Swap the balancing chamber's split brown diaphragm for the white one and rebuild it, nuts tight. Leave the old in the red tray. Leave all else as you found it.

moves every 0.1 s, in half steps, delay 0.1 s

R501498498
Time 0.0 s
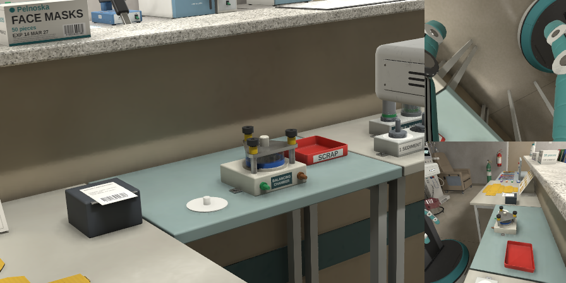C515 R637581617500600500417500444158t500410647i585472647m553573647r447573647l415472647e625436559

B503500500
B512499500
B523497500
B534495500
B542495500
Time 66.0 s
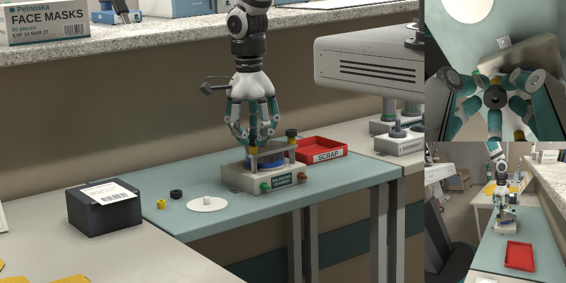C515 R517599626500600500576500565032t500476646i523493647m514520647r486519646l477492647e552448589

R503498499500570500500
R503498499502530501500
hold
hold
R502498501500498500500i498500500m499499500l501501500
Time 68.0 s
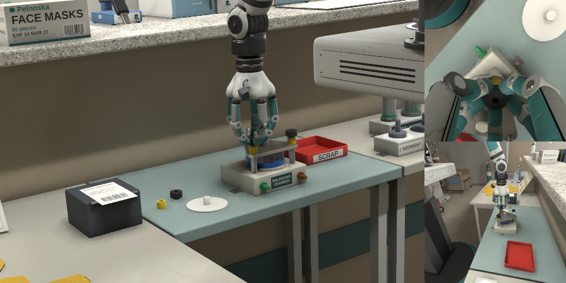C515 R517599626500600500450500586022t500482647i518496647m511516647r489515647l482494647e553448588

R503494499500396500500
R503494499500396500500
R503494499500394500500
R504494499500394500500
R503494499500396500500i485501492m493488493r509491493
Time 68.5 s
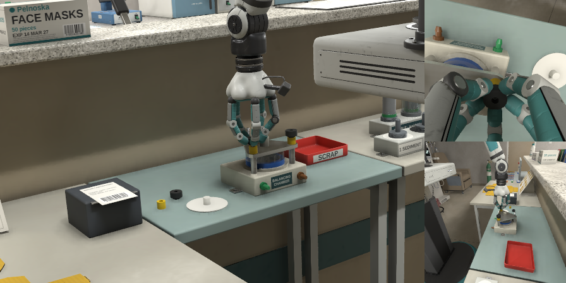C515 R517599626500600500400500508022t500482647i518496647m511516647r488515647l481494647e553448588

R503494499500396500500
R503494499500396500500
R504492499500396500500
R504492499500396500500
R503492499500396500500
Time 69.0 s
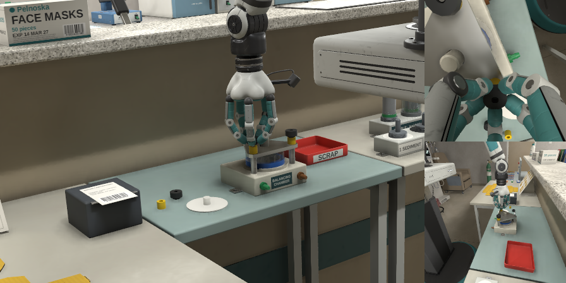C515 R517599626500600500436500423022t500481647i518495647m511515647r489515646l481494647e553448588

R503496499500396500500
R502500501500396500500
R502498501500396500500
R503498499500402500500
R503498499500438500500m491490493r507491494l513503493
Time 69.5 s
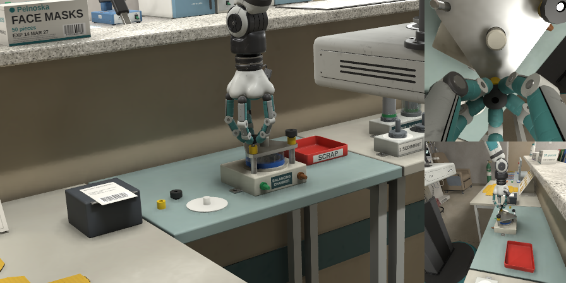C515 R517598626500600500517500401021t500481647i518495647m512515647r490515646l482494647e553448588

hold
hold
R504498499500500500500
R504496499
R503484499
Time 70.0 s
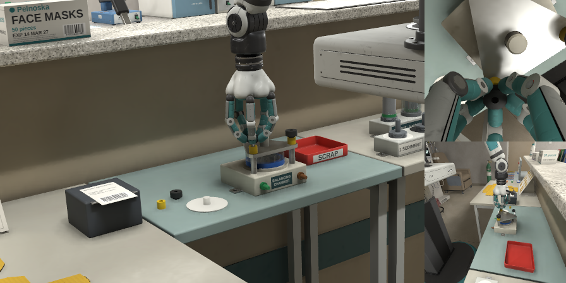C515 R518598626501600500551500414021t500481647i518495647m511515647r489515646l482494647e553448588

R499474496499502502500
R488474484499512502500
R473482466500522500500
R454492446500538500500
R441500429500550500500
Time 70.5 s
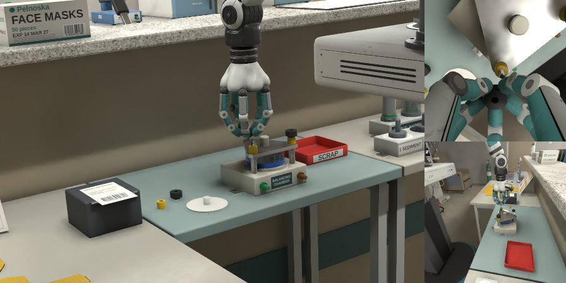C515 R513593621500600500541500409021t500481647i518495647m511515647r489515646l482494647e553444584

R434506423500558500500
R434512423500564500500
R437522426499568502500
R439532428499568502500
R444548432499568502500
